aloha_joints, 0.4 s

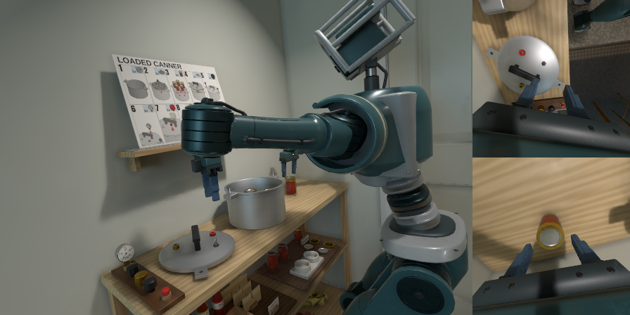R joints 105 55 -115 94 -88 72 -137, 512 -319 117, 12 -2 -99, 10 100 -1, 76. L joints 115 70 -108 114 -80 93 -68, 395 329 202, -2 1 -100, -94 35 2, 50. Torso joints 374. Base. Camera -151 789 397, 68 -73 -13, -74 -67 -12
[2.016, 1.228, -1.887, 1.985, -1.389, 1.623, -1.192, 0.46, 1.826, 0.959, -2.005, 1.639, -1.530, 1.251, -2.387, 0.69, 0.374, 0.000, 0.000, 0.000]

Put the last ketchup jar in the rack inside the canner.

[2.016, 1.227, -1.887, 1.985, -1.389, 1.623, -1.192, 0.46, 1.812, 0.959, -2.008, 1.643, -1.546, 1.234, -2.377, 0.69, 0.373, 0.000, 0.000, 0.000]
